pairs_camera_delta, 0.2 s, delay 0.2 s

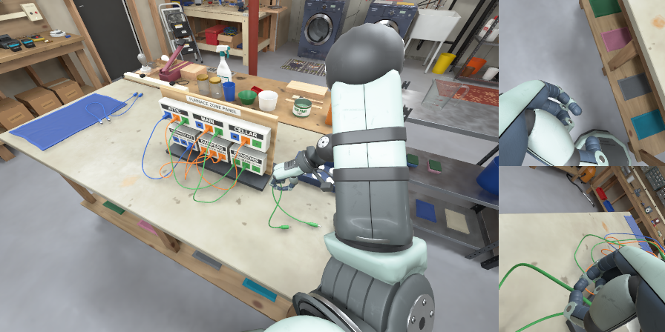R 96 72 638, -5 69 72, -99 -14 6, 0, tips 15 31 91, 16 42 92, 5 38 52, -8 36 47. L -507 202 270, 75 17 64, 65 -33 -68, 20, tips 14 -17 90, 14 -62 91, 5 -37 62, -8 -34 55. Base. Head -37 46. Camera 681, 0 -69 -72

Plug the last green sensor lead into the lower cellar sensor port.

R: position x=-43 y=+27 z=+32 rotation rx=-0.1 ry=-0.5 rz=-2.0 thumb thumb_x=+1 thumb_y=+7 thumb_z=-4 index index_x=+2 index_y=-7 index_z=-5 middle middle_x=+0 middle_y=+0 middle_z=+0 ring ring_x=+0 ring_y=+0 ring_z=+0 | L: position x=+0 y=+0 z=+0 grip=+1 thumb thumb_x=+0 thumb_y=+0 thumb_z=+0 index index_x=+0 index_y=+0 index_z=+0 middle middle_x=+0 middle_y=+0 middle_z=-1 ring ring_x=+0 ring_y=+0 ring_z=+0 | base forward=+0 left=+0 turn_left=+0.0 | head pan=+0.1 tilt=+0.0
